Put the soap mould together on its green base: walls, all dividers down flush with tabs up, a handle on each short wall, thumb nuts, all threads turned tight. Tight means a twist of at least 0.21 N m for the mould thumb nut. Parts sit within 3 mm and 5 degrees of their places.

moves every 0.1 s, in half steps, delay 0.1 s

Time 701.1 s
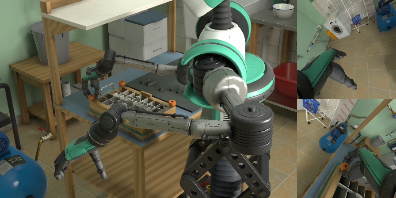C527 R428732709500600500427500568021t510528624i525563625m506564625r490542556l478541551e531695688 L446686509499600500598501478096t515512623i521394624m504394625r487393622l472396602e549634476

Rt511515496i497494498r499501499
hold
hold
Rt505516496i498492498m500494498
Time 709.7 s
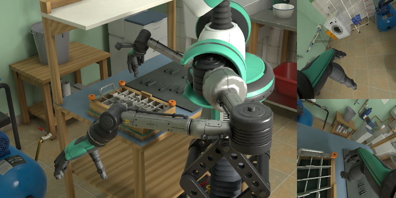C527 R477716736501600501470500595035t515521624i524571625m506572625r490540566l478539559e561700692 L446686509499600500598501478096t515512623i521394624m504394625r487393622l472396602e549634476

R596508551
R584506544
R562504534
R540504523e530494496
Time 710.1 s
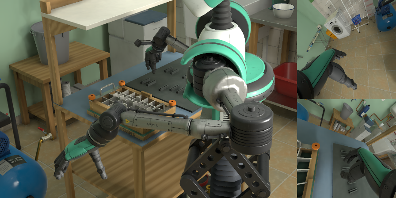C527 R496717746501600500470500595035t515521624i524571625m506572625r490540566l478539559e576699689 L446686509499600500598501478096t515512623i521394624m504394625r487393622l472396602e549634476

R518502510e517494500
hold
hold
hold
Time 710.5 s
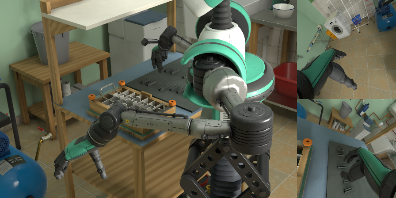C527 R502718749501600500470500595035t515521624i524571625m506572625r490540566l478539559e580698689 L446686509499600500598501478096t515512623i521394624m504394625r487393622l472396602e549634476

hold
hold
hold
hold
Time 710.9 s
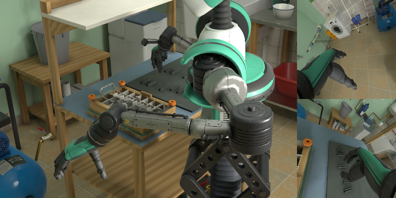C527 R502718749501600500470500595035t515521624i524571625m506572625r490540566l478539559e580698689 L446686509499600500598501478096t515512623i521394624m504394625r487393622l472396602e549634476

hold
hold
hold
hold
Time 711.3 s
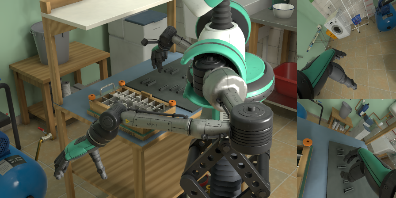C527 R502718749501600500470500595035t515521624i524571625m506572625r490540566l478539559e580698689 L446686509499600500598501478096t515512623i521394624m504394625r487393622l472396602e549634476

done
